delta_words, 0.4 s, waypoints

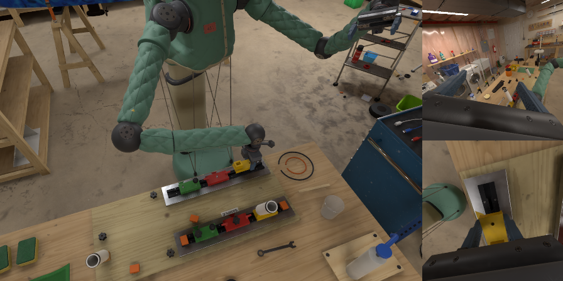R 173 1040 734, 0 100 0, 34 0 -94, 46. L 511 442 823, -53 7 -84, -75 42 51, 110. Base. Camera 1124, -1 76 64, 100 1 0

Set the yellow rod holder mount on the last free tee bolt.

R down 7 near 1 tipaway 0 close 10 L right 1 tipaway 0 B500500500
